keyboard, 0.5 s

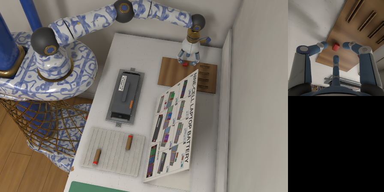R 243 1164 951, -2 100 -2, -17 -2 -98, 44, tips 0 -33 146, 25 14 146, -25 14 146. Base. Camera 1213, 2 85 53, 100 -2 0

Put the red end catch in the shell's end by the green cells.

> f1 z6 thumb 0 3 0
